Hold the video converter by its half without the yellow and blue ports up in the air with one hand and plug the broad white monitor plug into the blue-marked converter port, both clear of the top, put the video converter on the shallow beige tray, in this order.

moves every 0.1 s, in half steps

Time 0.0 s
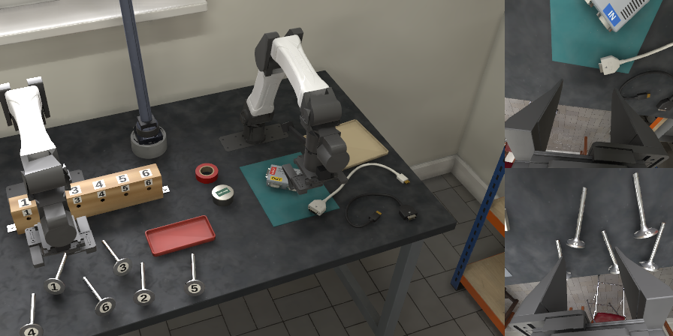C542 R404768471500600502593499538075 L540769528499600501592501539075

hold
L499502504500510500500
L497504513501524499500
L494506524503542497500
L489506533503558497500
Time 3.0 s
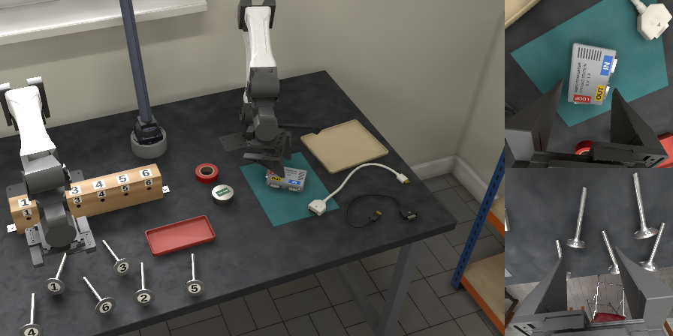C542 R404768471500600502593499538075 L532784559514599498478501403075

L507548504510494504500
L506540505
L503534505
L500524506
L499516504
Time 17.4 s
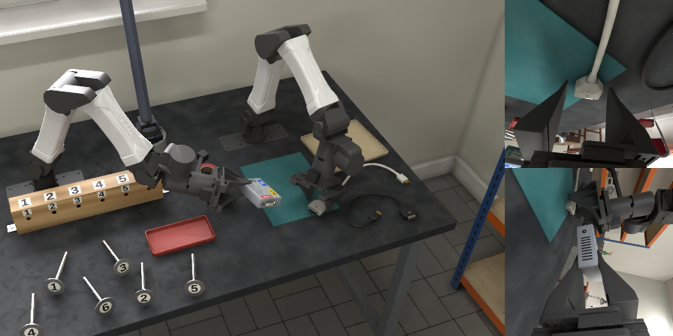C542 R506769523597523500522406525025 L551794533476594476577503436060

hold
L493512499502498504500
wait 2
L492510501502500504460
L492510501502500504460
L493512499502500504460
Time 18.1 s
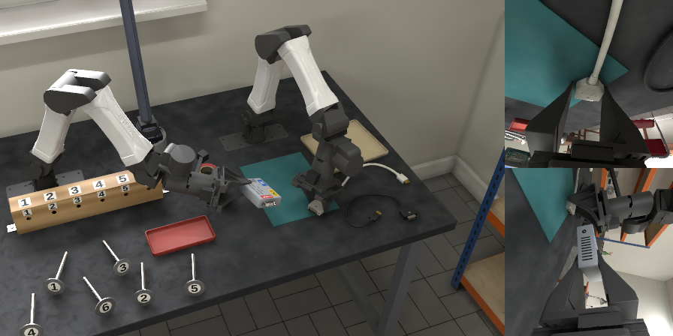C542 R506769523597523500522406525025 L551795533476594476577503436039

L493512502502500504461
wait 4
L492500501
L490486502
L482462503498504506500
L469438502488510508500
L450428499472520510500
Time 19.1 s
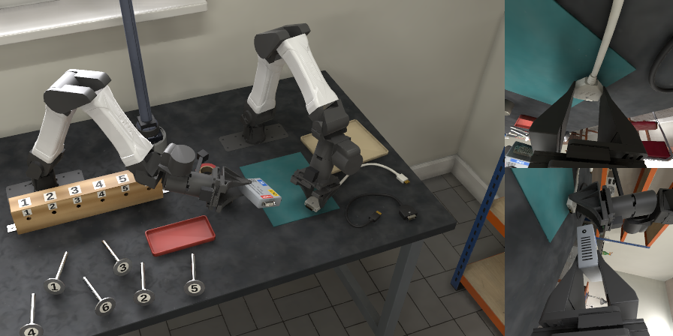C542 R506769523597523500522406525025 L549793535473594478576507436039

L431432500461530511500
L414448507457534515500
L403460513460536518500
L408462504467530516500
L418460497474522512500
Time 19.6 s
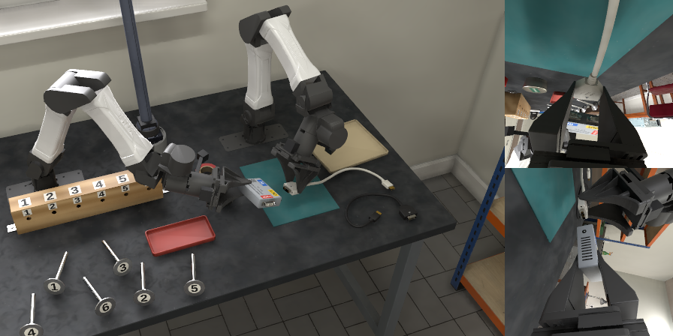C542 R506769523597523500522406525025 L532781536456581461560494420039

L436466491483514507500
L456476493490508505500
L473486495495504503500
hold
hold
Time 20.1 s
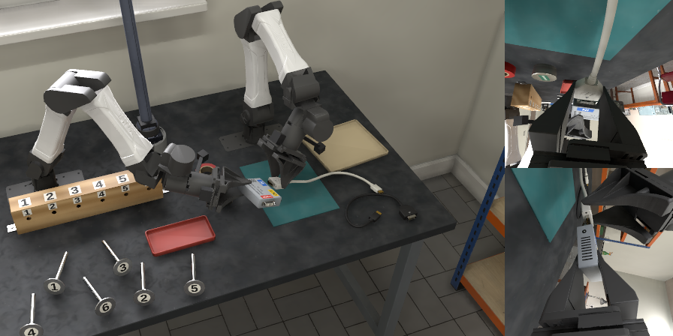C542 R506769523597523500522406525025 L524776535452577459555490417039

L494494498
hold
L492494491
L489494485496502502500
L490494481
L490496478496502504500
L491496476496502504500
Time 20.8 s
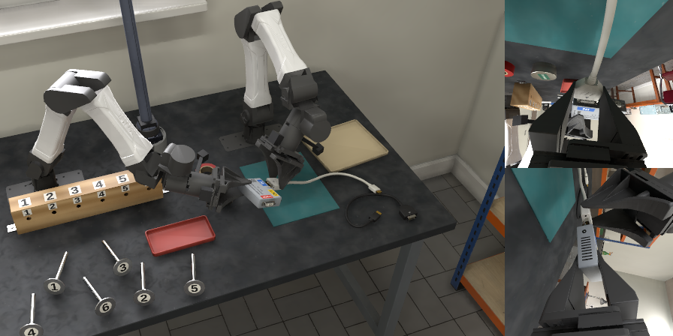C542 R506769523597523500522406525025 L522776534451577459555490417039

L491494476
L494492476495504503500
L496490478
hold
hold
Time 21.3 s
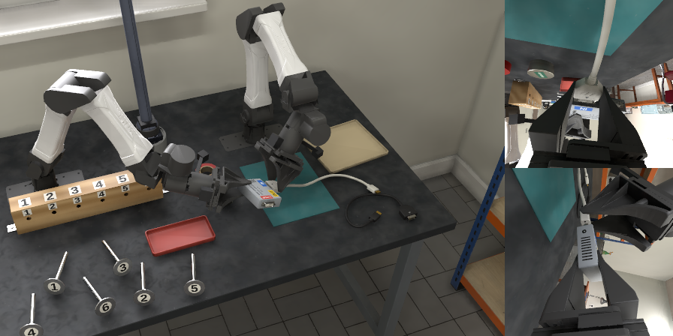C542 R506769523597523500523406525025 L522777531449576459554491416039

hold
R507476522499492492500 L476478476488506511500
R507490544501484496500 L455462466480512520500
R508502563504478498500 L432444456471516530500
R508512585506472502500 L412424446463522539500
R505524606509464505500 L390404437453530550500
R501534629510458509500 L371382431443536559500
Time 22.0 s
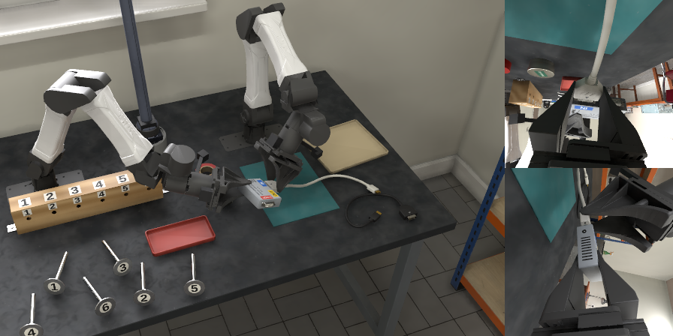C542 R506769525597524502523406524025 L520776531447574459553491416039

R498544650511450512500 L351360427435542568500
R495552669514446515500 L334340422428548575500
R495554672514444515500 L331336420427550577500
R495554666512446513500 L334340419428548572500
R498546647511452512500 L352358425435542565500
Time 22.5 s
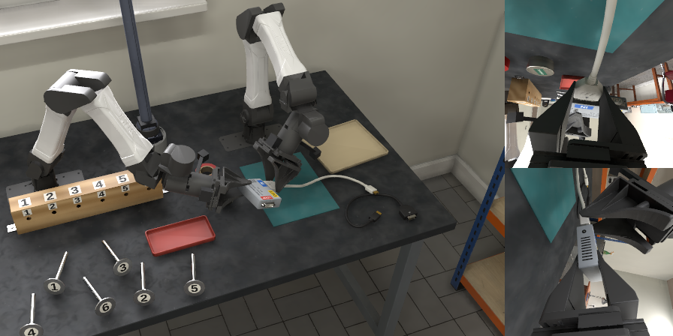C542 R506770525597524502523406524025 L519776530447574459553492416039

R502536627508458509500 L373380433441536555500
R504524607506464505500 L390400440450532547500
R505514588504470504500 L409420446458526538500
R507504568503478500500 L428438455466520529500
R507494546501484496500 L450454463474514520500
R507482525498490493500 L467468476484510512500
R507472504496496489500 L488482489492504503500
R506462484493502486500 L507496504501500496500
R505454467492508485500 L523508513509496487500
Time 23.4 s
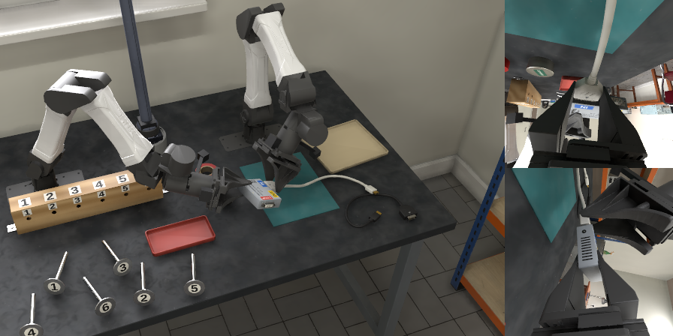C542 R506769523597524500523406524025 L520776531449576459555492417039

R505452464493510483500 L526508515510494485500
R505454473493506483500 L523506513508496488500
R506458487493502486500 L510498501502500494500
R507464498495498488500 L499490492497502500500
R507466501495498488500 L498488490496502502500
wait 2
L499490492497502500536
hold
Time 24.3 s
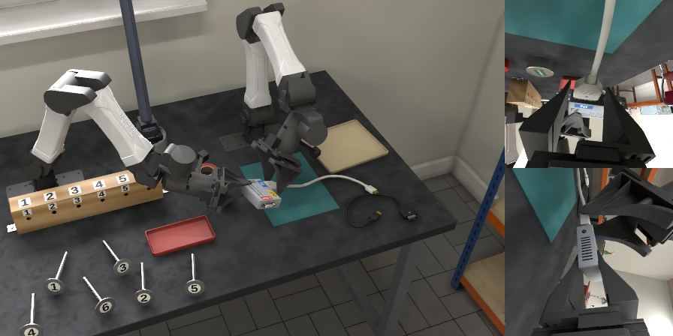C542 R506769523597524500523406524025 L521776530450576459554491417063

hold
hold
L500490494499500501500
L504476498503492503500
L506462502510480506500
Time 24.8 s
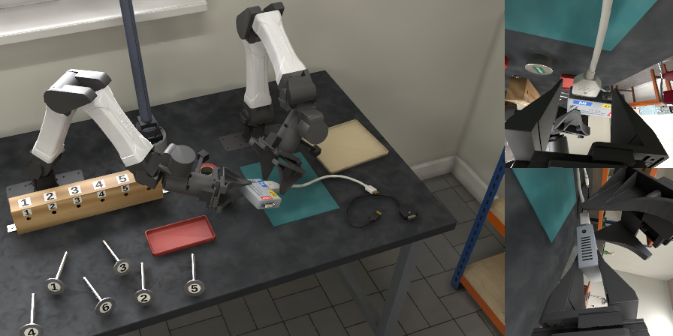C542 R506769523597524500523406524025 L521774530450576459557493418075

L506458500520462510500
L502458494529448510500
L499468486533438511500
L492478479538436512500
L489488477539434513500
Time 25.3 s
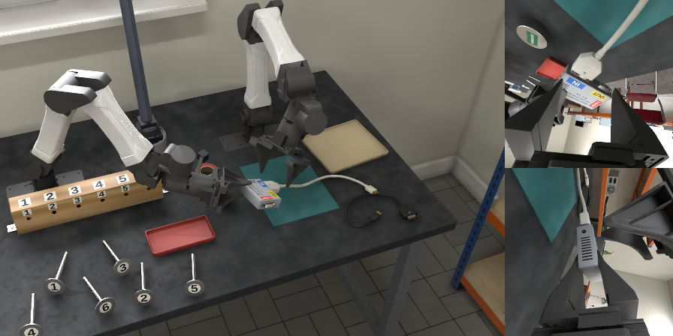C542 R506769523597524500523406524025 L520767529460582459584514447075

L487490475541434515500
L488490474538434515500
L488490474538434515500
L488490474539432513500
L488492474540432512500
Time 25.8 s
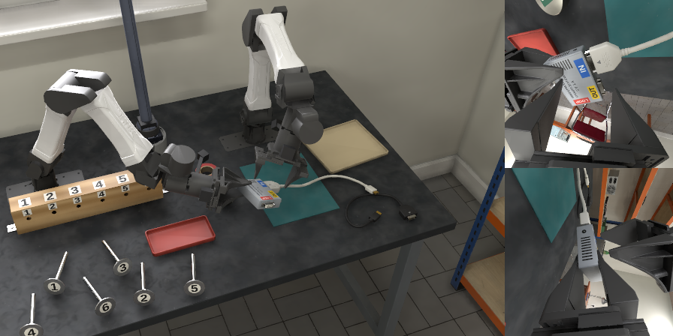C542 R506769523597524500523406524025 L518765524470589466595532500075

L487494475540434512500
L486494477539436513500
L486496480533446511500
L489496482527456508500
L494498489517474505500
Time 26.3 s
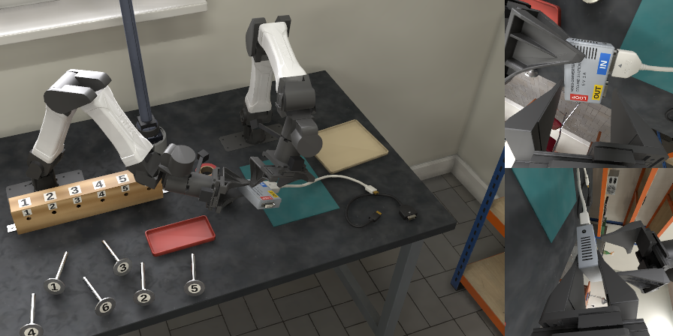C542 R506769523597524500523406524025 L515764520474594477583534545075

L498500493
hold
hold
L493510499501496499500
L487520499499494499500
L484526500
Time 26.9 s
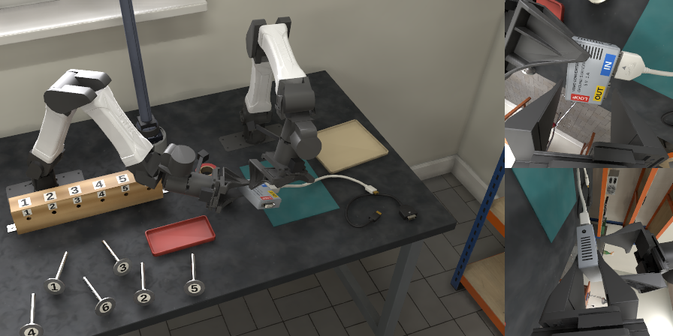C542 R506770523597524500523406524025 L514765519474594477581534548075

L485524502499496499500
L489514501
L490508499
L494504500
hold
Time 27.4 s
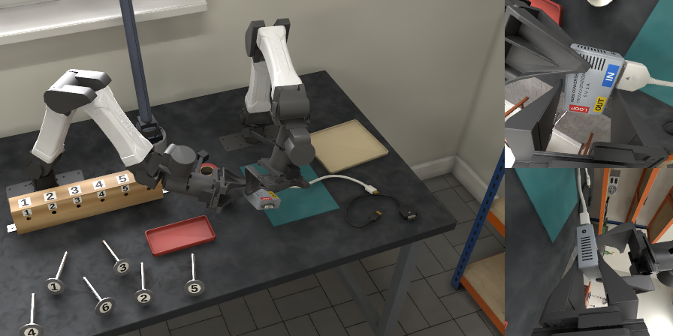C542 R506770523597525500524406524025 L512769519475594477580533550075

hold
L496498499499498499460
L496498499499498499460
L494498500499500499460
L496498502499500499490
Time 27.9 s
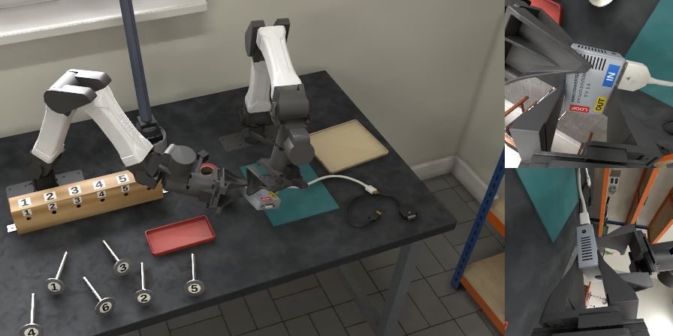C542 R506770523597525500524406524025 L512769519475594477580533550064

L497498500499500499490
L497498500499500499490
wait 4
R510462498495498485530
hold
hold
hold
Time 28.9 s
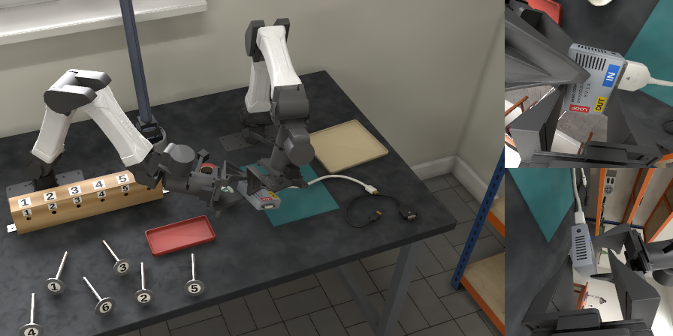C542 R507768523598522500521406525055 L512769519476594477580533550064

L494498500
hold
R491484498498500496500 L497494497
R466498496500500503500 L500490494496498502500
R445504496502500507500 L510490504496500502500
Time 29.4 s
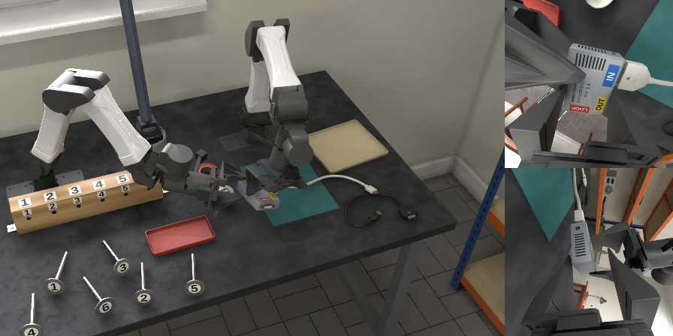C542 R504769523597523500522406525055 L512770519476594478580533550064

R435498495 L528492520496502502500
R436488497 L551492548496510499500
R438484498 L573492583498518496500
R443484501 L580492606499526492500
R453488501 L581496614499532489500
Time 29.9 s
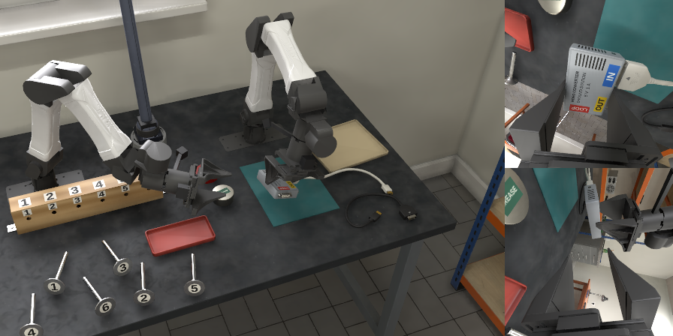C542 R492767522597524500523406524055 L526771533477595481586529542064

R466490502 L578498617501536487500
L578498620501538487500
L578496620502542486500
R492500501 L577496621502548486500
L577498619502554486500
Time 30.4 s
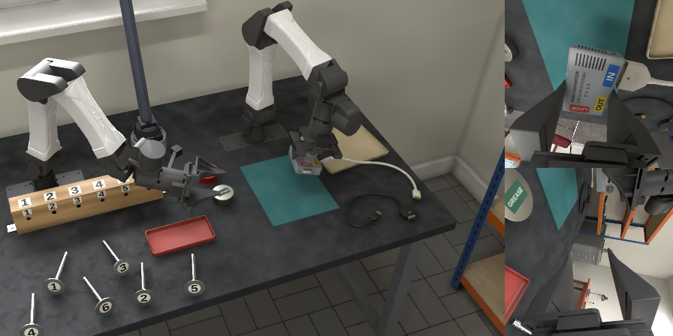C542 R490766522597524500524406524055 L543772557482598489597520513064

L577502619503556487500
L581504617503558484500
L582506618503558484500
L582514615503556484500
L578530611505552486500
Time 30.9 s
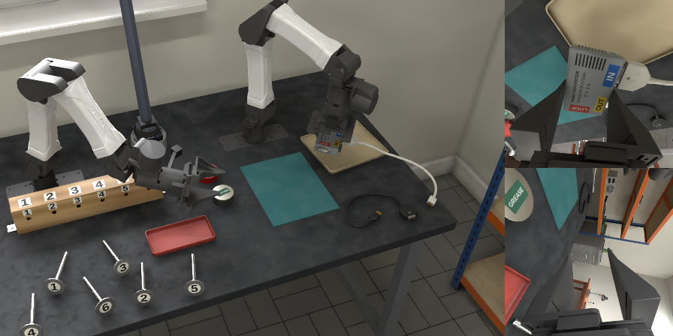C542 R490766522597524500524406524055 L559774579488599496597511477064

L570548602505544486500
L561562588505538486500
L550558571505528488500
L536540550505518491500
L523522531502510494500
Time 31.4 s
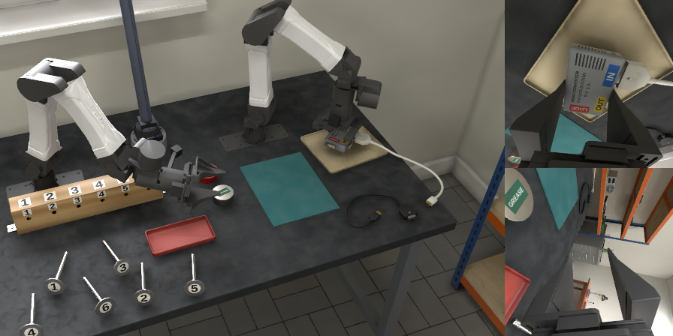C542 R490766522597524500524406524055 L571786596495600501588505453064

L514512518
hold
hold
hold
L504508504503498497500
L503518503503496497500
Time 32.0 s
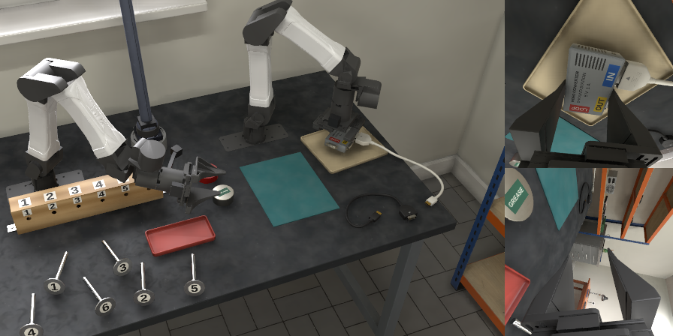C542 R490766522597524500524406524055 L571787597495600501587505452064

L501524501
L501524501500494497500
L503522500
L503518497
L501516499
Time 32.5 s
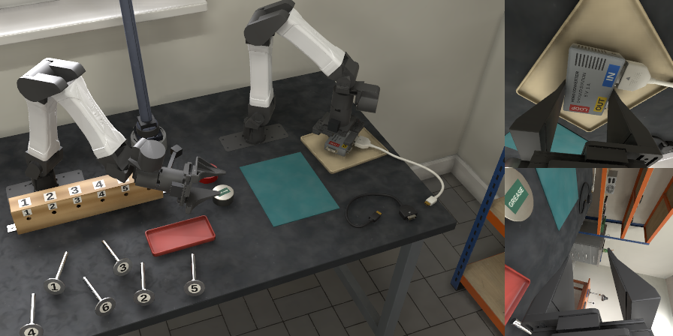C542 R490766522597524500524406524055 L571791597496600501589504454064

L499516499501498501500
hold
hold
L499516499500498500511
hold
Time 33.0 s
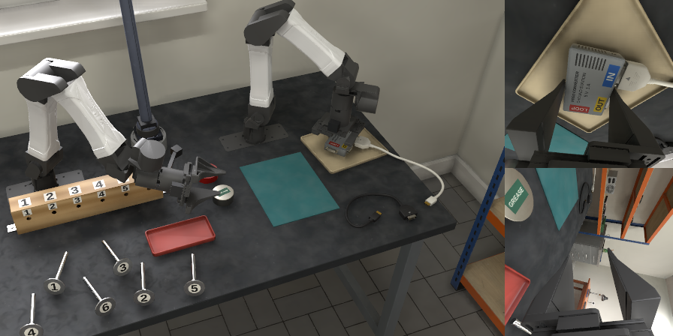C542 R490766522597524500524406524055 L572791597497600502589503454075

L499512499
L499496499
L499474499
L501442499
L508408497
L512386492
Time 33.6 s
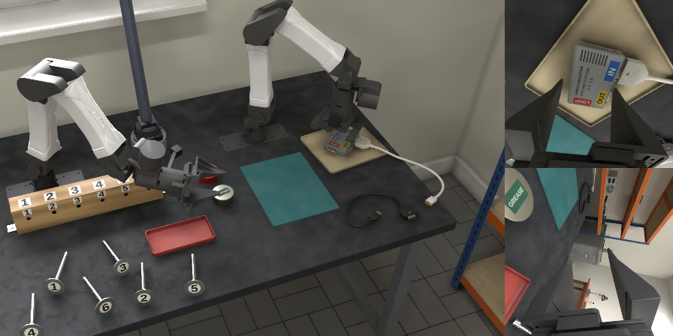C542 R490766522597524500524406524055 L571784597495600502589506455075

L509382492
L504398496
L500418497
L499446499
hold
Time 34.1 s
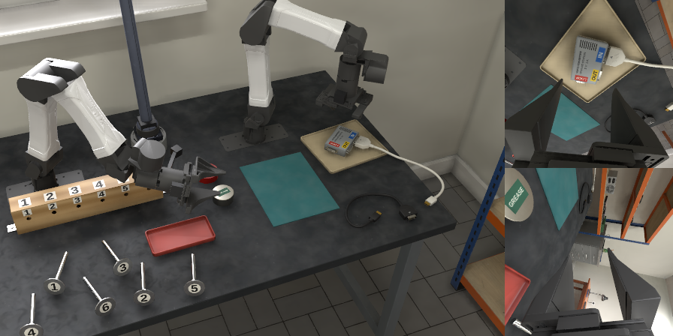C542 R490766522597524500524406524055 L572766597496600502589505454075

hold
hold
hold
hold
hold
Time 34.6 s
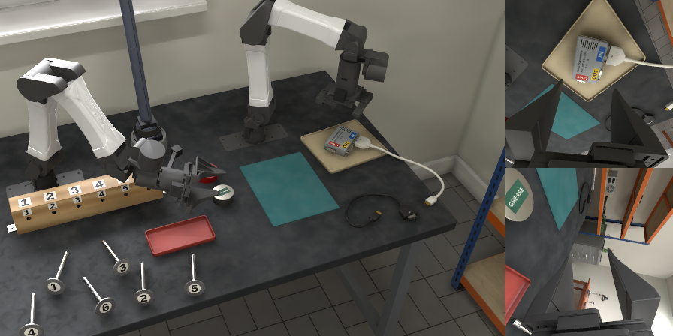C542 R490766522597524500524406524055 L572765597495600502589505454075

hold
hold
hold
hold
hold
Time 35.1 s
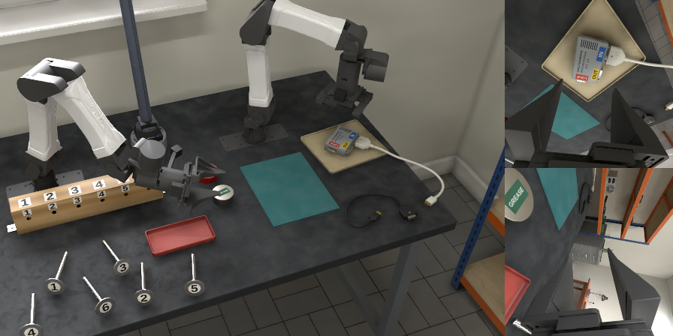C542 R490766522597524500524406524055 L572765597495600502589505454075

done
